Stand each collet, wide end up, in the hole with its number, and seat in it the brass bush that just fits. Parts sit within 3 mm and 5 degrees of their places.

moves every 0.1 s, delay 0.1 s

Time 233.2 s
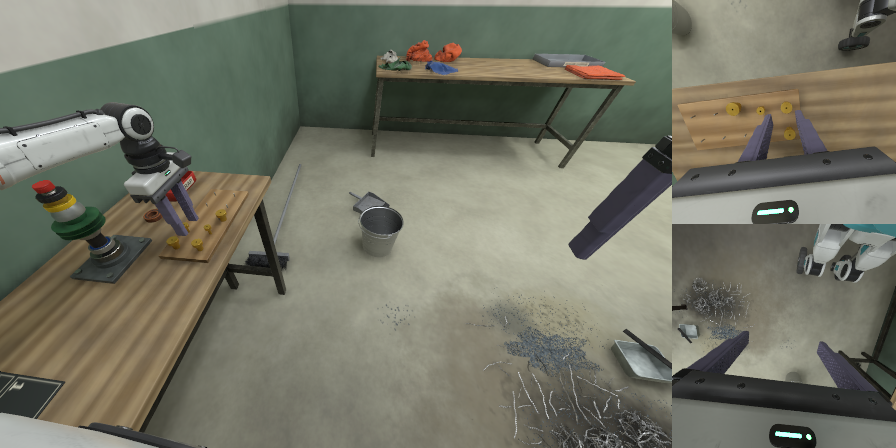C544 R591558296500600500402500521128e629508233 L405612365500600500491500400042e386538293

hold
hold
hold
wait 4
L502510498
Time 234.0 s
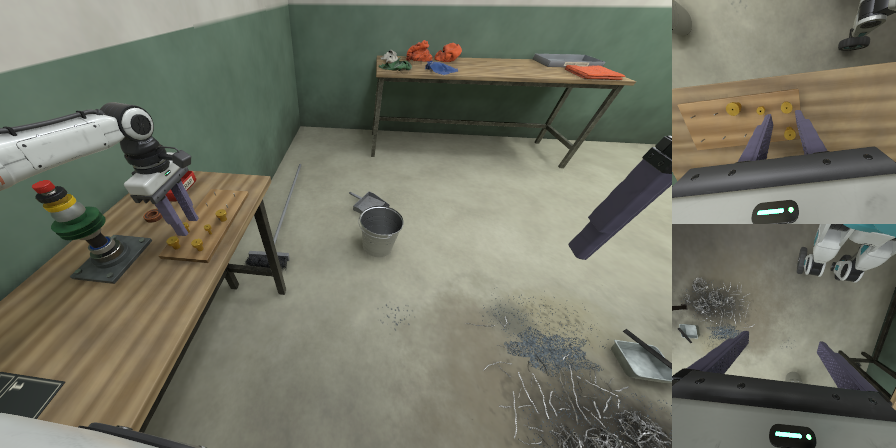C544 R591558296500600500402500521128e628508233 L405612365500600500491500400042e386537293

L503521496
L502525496
L501524497
L501521499
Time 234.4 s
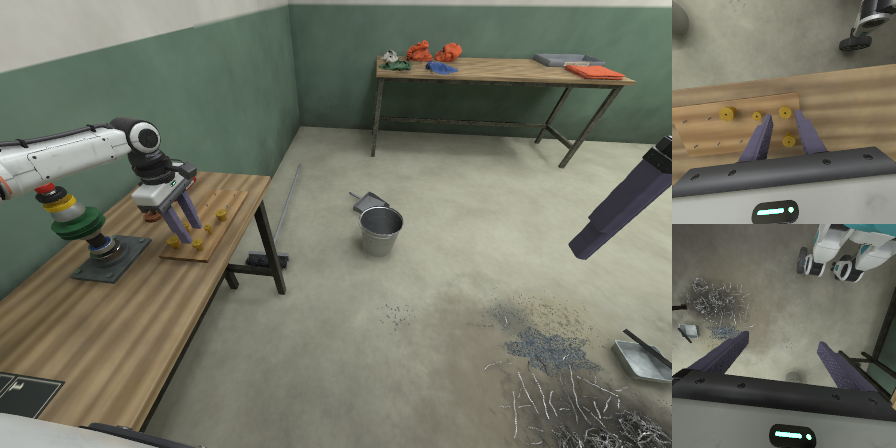C544 R591558296500600500402500521128e629508233 L406622363500600500491500400042e386541292

L500517500
L500509500
hold
hold
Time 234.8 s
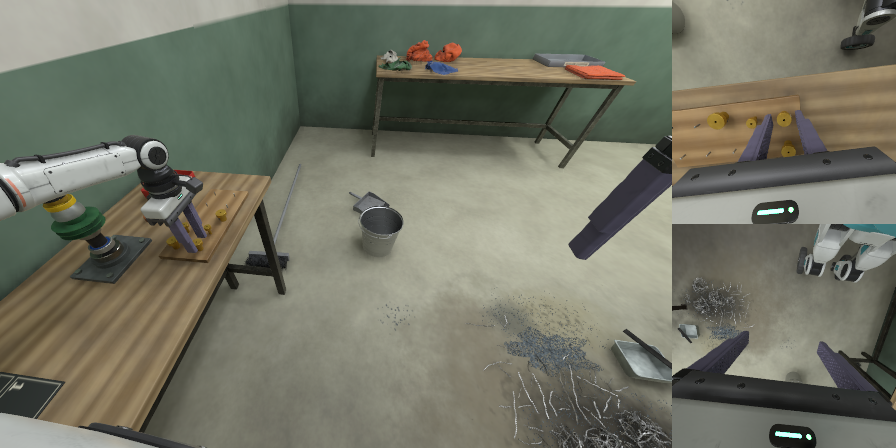C544 R591558296500600500402500521128e628508233 L406627363500600500491500400042e386543293

L500500500500500500460
L500500500500500500460
L500500500500500500460
L500500500500500500472
hold
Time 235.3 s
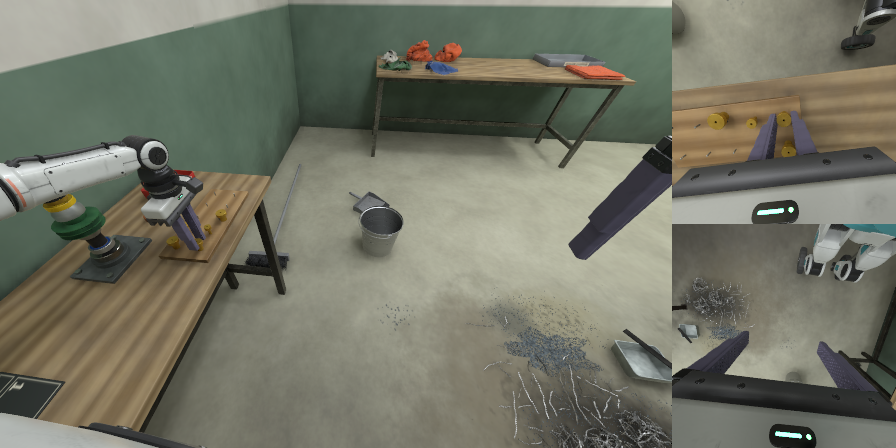C544 R591558296500600500402500521128e628508233 L406627363500600500491500400026e386543293

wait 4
L500492500
L501482500
L500471499
L498464497
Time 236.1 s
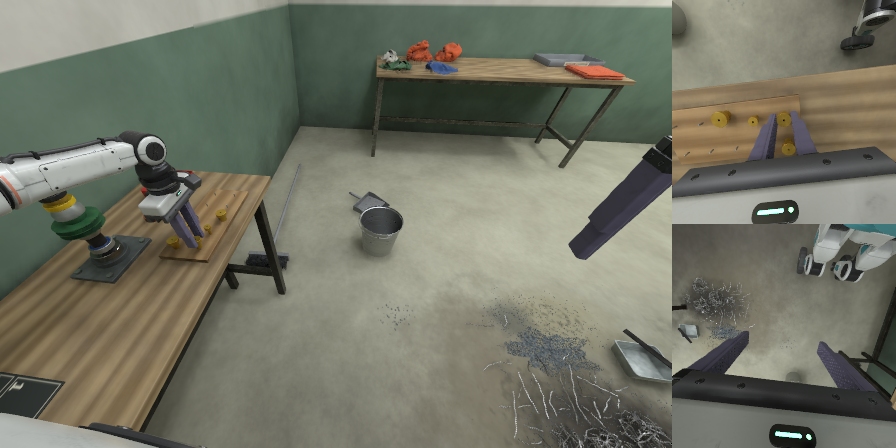C544 R591558296500600500402500521128e628508233 L406620363500600500491500400026e385540292

L492464491e489485490
L486469484
L480479478
L478489475
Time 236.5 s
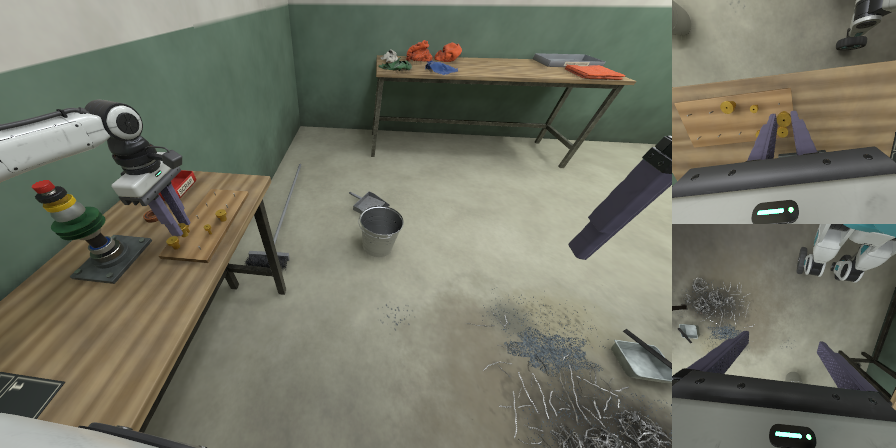C544 R591558296500600500402500521128e628508233 L402607358500600501491501400026e379536284

L482496480
L489499487
L495500494
hold
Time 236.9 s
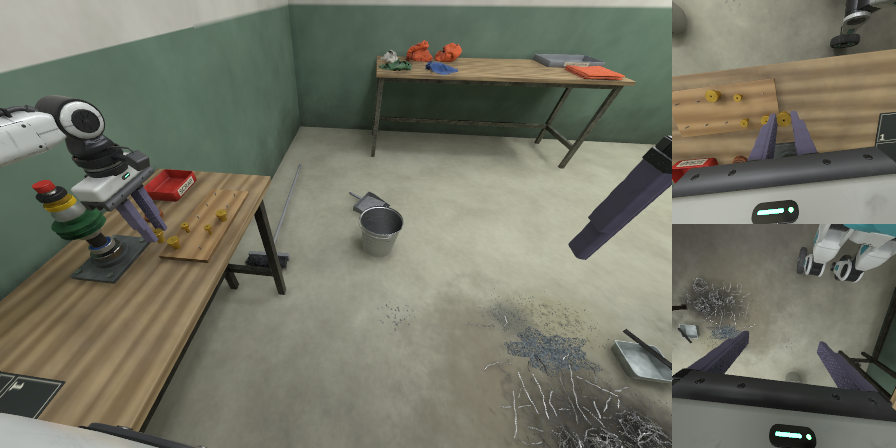C544 R591558296500600500402500521128e629508233 L395605350500600500491500400026e374536278

hold
L500501500
B499500501
B495500506
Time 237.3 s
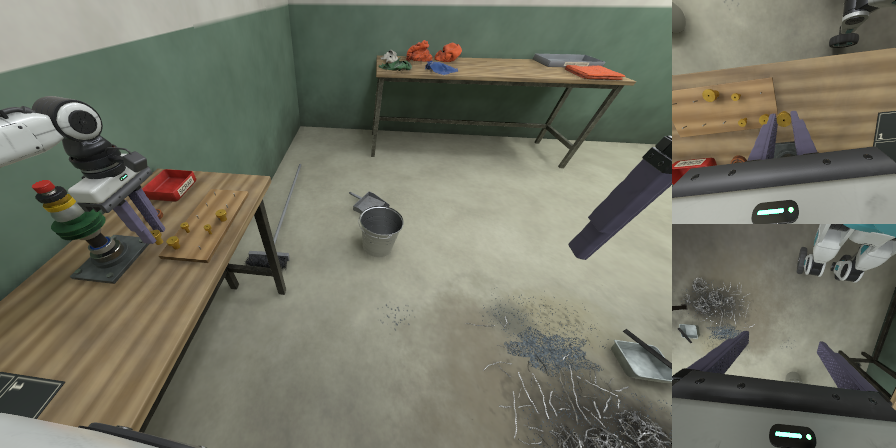C544 R591558296500600500402500521128e628508233 L395606350500600500491500400026e374536278

B488500515
B480500525
R499499499 L499499498 B472499535
L499499498 B464498545
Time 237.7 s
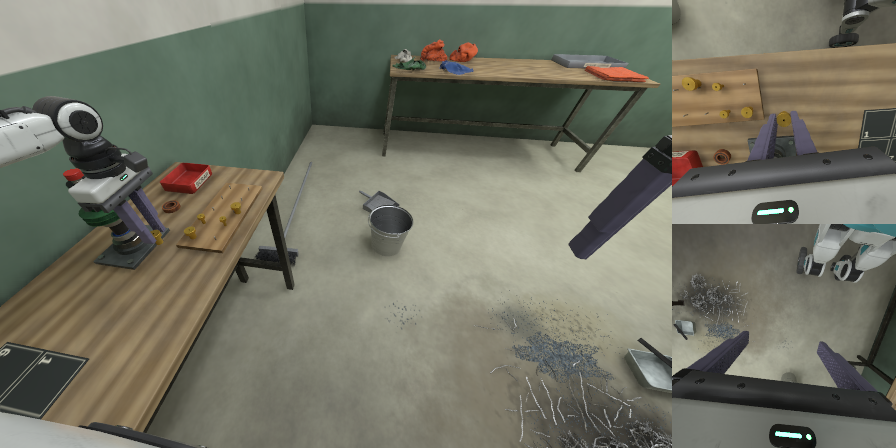C544 R591558296500600500402500521128e628508233 L395606350500600500491500400026e374536278

B457498554
R499499499 L499499499 B452498560
L499499499 B448497566
B444496571
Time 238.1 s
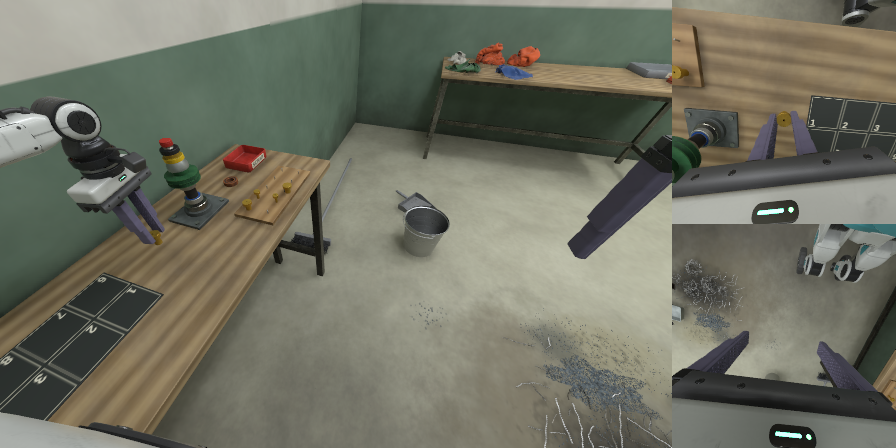C544 R591558296500600500402500520128e628508233 L395606350500600500491500400026e374536277

L500499499 B441496575
R500500499 B439496577
B439495577
B440495576
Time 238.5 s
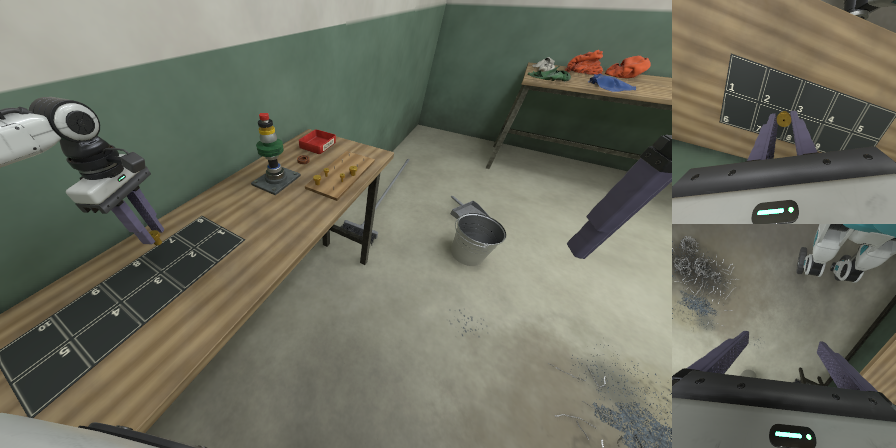C544 R591558296500600500402500521128e629508233 L395606350500600500491500400026e374536277

B442496573
B445496569
B450497564
B455498558
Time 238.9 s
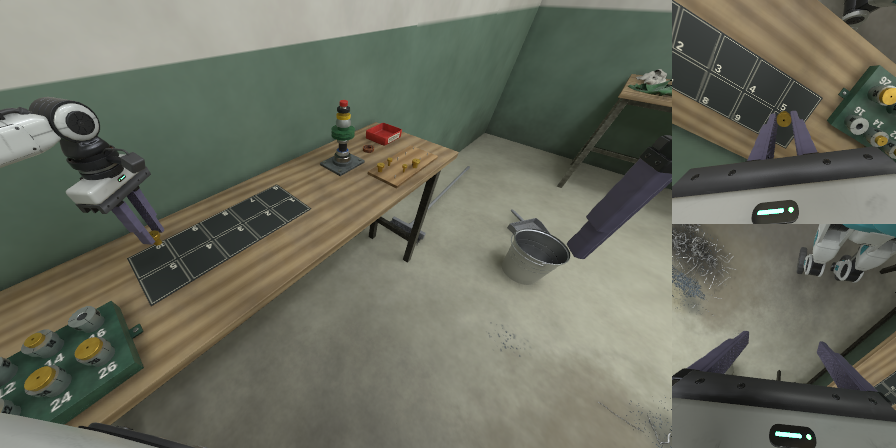C544 R591558296500600500402500521128e629508233 L395605350500600500491500400026e374536277

B461498550
L501500501 B467498542
B475499532
R502501500 B483500522
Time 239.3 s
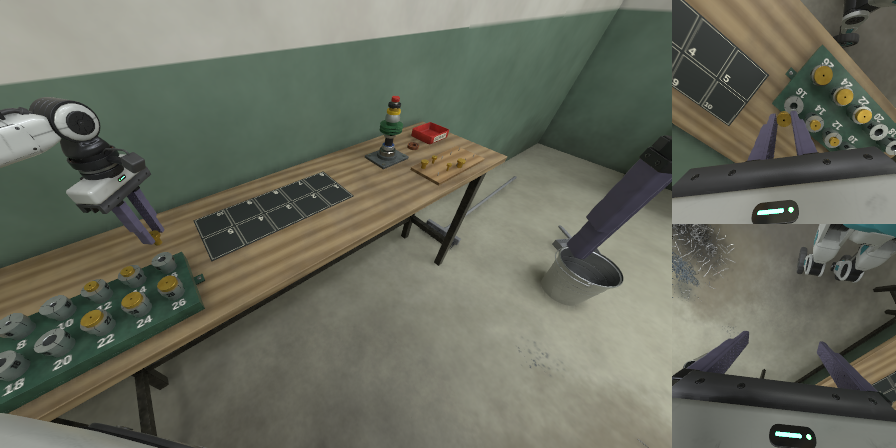C544 R591558296500600500402500521128e629508233 L395605350500600501491501400026e375536280

L501500502 B491500511
L502500502
hold
hold
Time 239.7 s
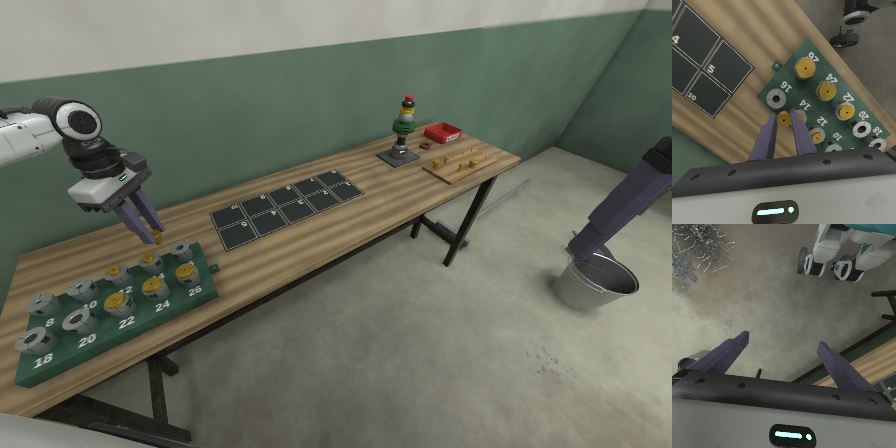C544 R591558296500600500402500521128e628508233 L395605350500600500491500400026e374536278

hold
hold
hold
hold
hold
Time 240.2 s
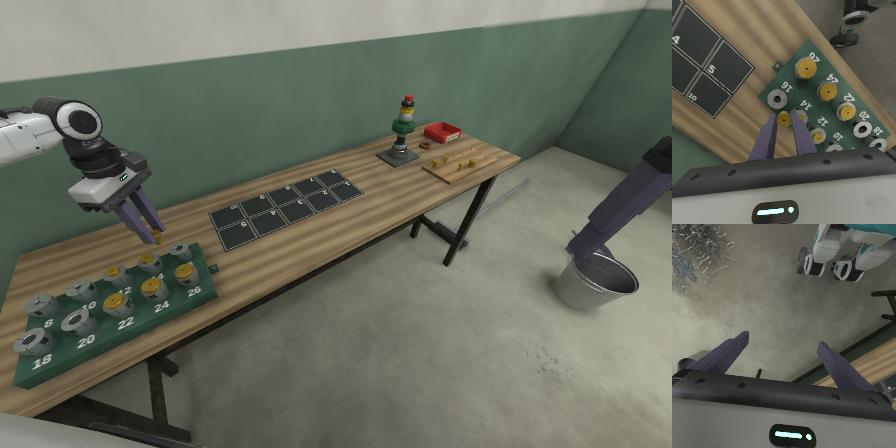C544 R591558296500600500402500521128e628508233 L395605350500600500491500400026e374536278

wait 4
L510503503
L519507506
L518509506
L511509504
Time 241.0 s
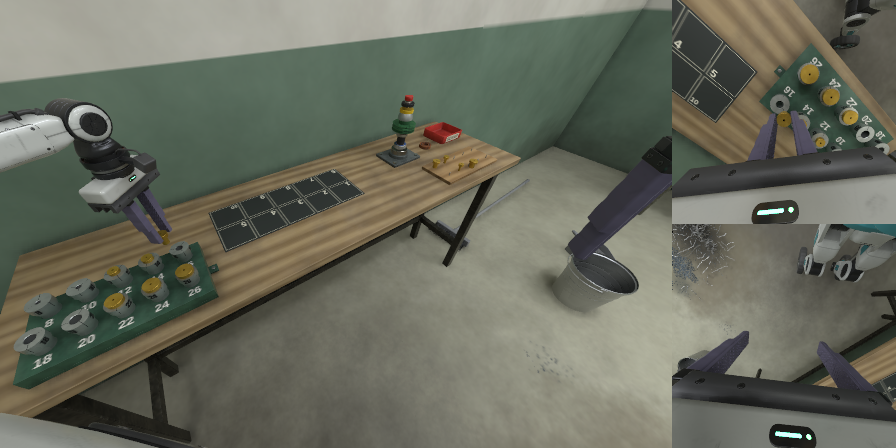C544 R591558296500600500402500521128e628508233 L401608352500600500491500400026e376536281

L505509502
L501508500
L500508500
L500508500
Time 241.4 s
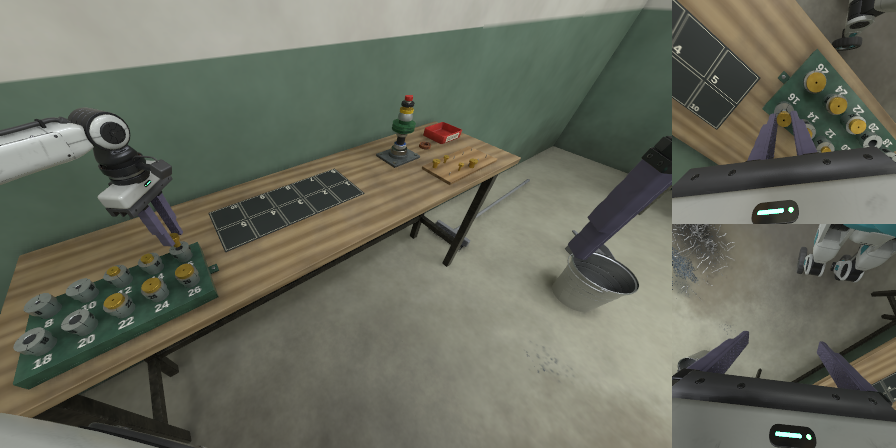C544 R591558296500600500402500521128e628508233 L402611352500600500491500400026e377537282

L500511500
L500513500
L500511500
L500508500
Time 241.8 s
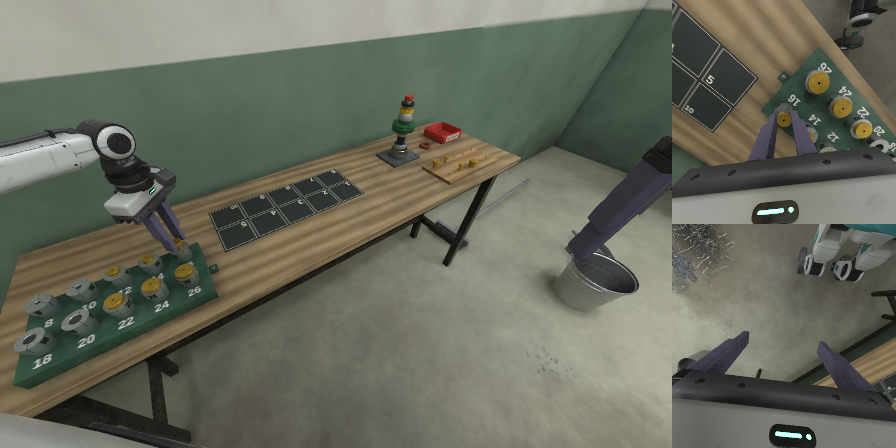C544 R591558296500600500402500521128e629508233 L402617352500600500491500400026e377539282

L500504500
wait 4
L501500500
L501500501
hold
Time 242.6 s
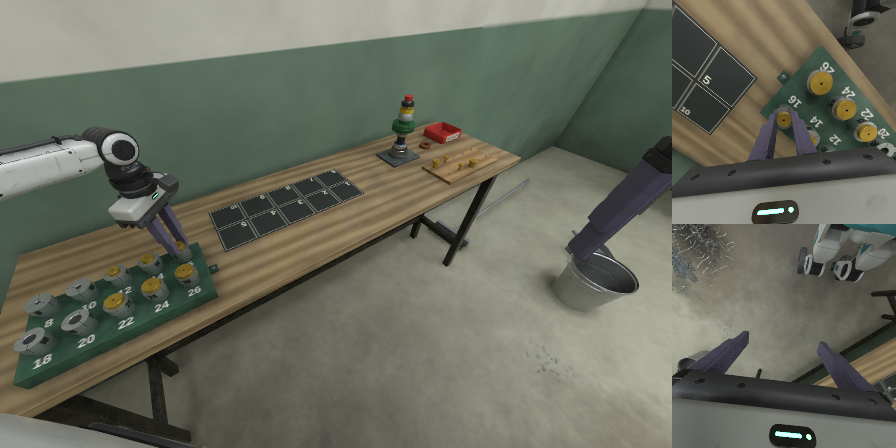C544 R591558296500600500402500521128e629508233 L402618352500600500491500400026e378539283

hold
hold
L501499500500500500510
hold
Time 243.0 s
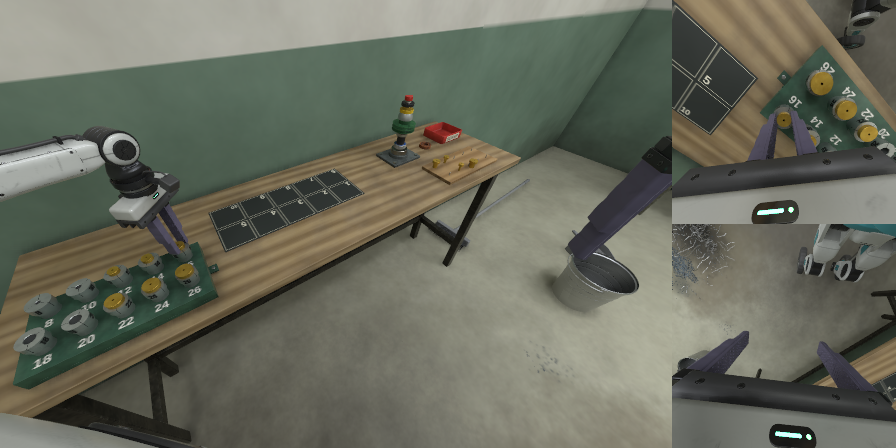C544 R591558296500600500402500521128e629508233 L402618353500600500491500400026e378539283

L501499501
hold
hold
hold
hold
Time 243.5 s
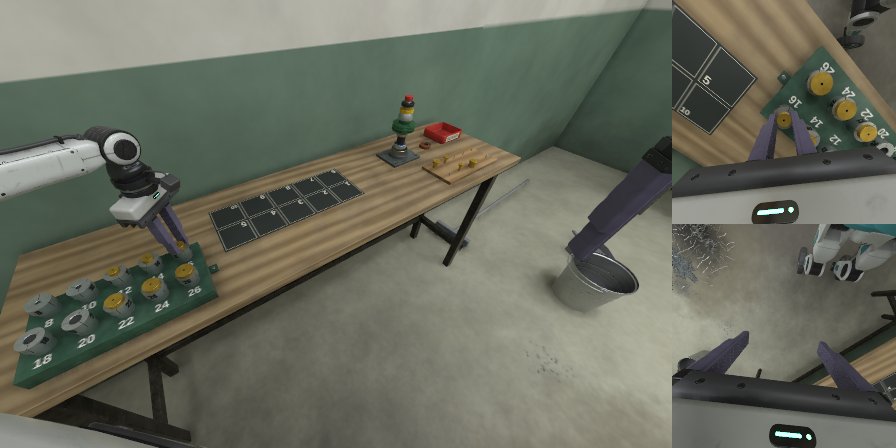C544 R591558296500600500402500521128e628508233 L403618353500600500491500400036e378539283

hold
L499497500
L499490500
L502486497
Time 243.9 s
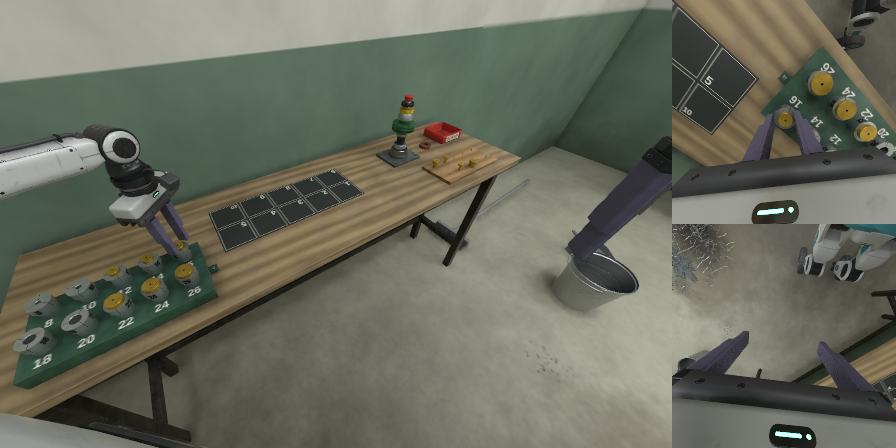C544 R591558296500600500402500521128e629508233 L403615353500600500491500400036e378539283

L507486492
L513489487
L519493482
L519496482
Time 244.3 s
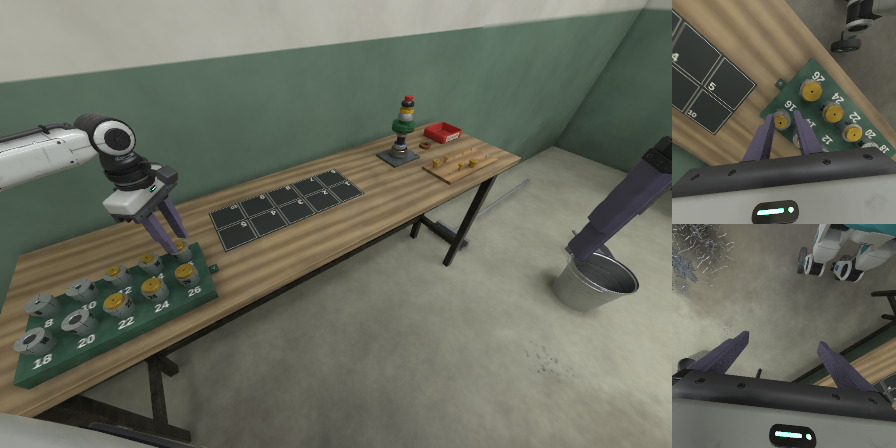C544 R591558296500600500402500521128e628508233 L409611346500600500491500400036e376538280

L514498487
L508500492
hold
hold
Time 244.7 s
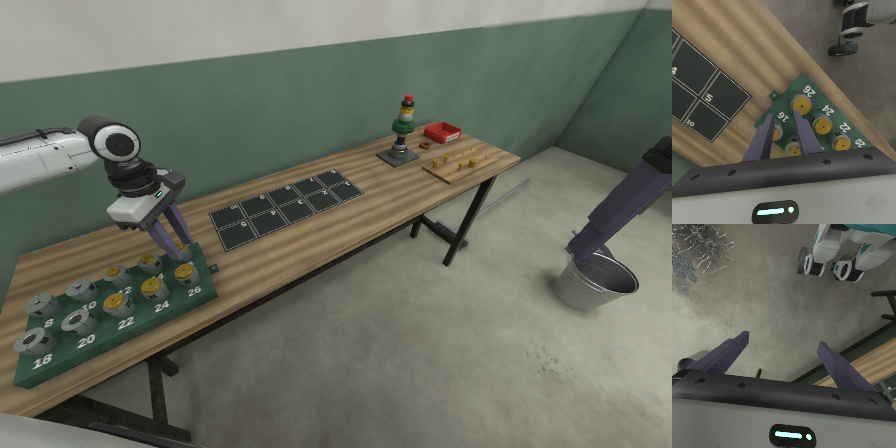C544 R591558296500600500402500521128e628508233 L412611344500600500491500400036e375538279

hold
B502500498
B508500493
B515500485
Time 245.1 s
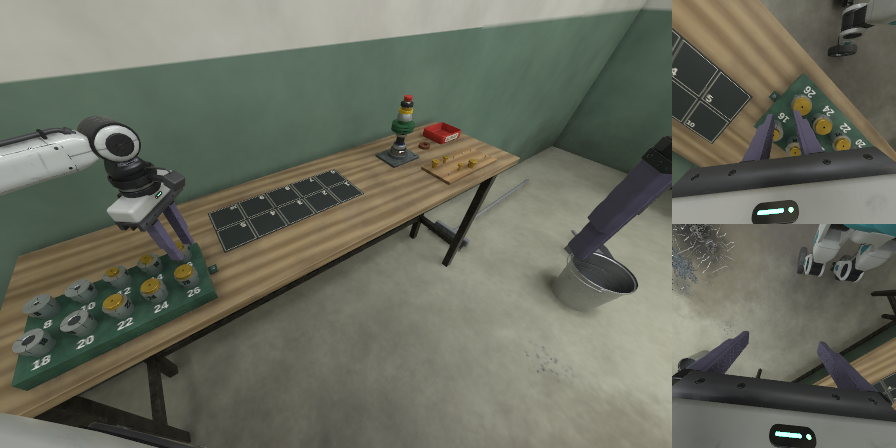C544 R591558296500600500402500521128e628508233 L412611344500600500491500400036e374538278

B523500478
L501500501 B531499470
R501500500 L501500501 B539498463
B545498457
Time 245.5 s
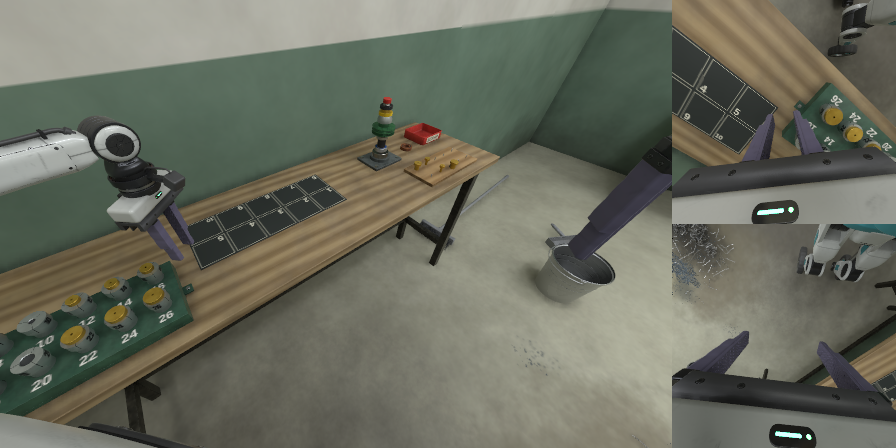C544 R591558296500600500402500521128e629508233 L412611344500600500491500400036e375538279

B550498452
B555498447
L501500500 B559497443
B563496439
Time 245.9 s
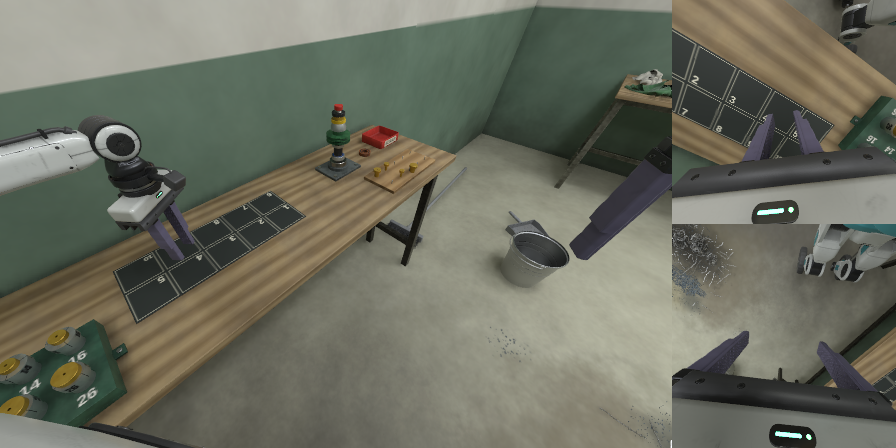C544 R591558295500600500402500521128e629508233 L413611344500600500491500400036e375538279

R501501500 B566496436
B568496435
B569496434
B568496434
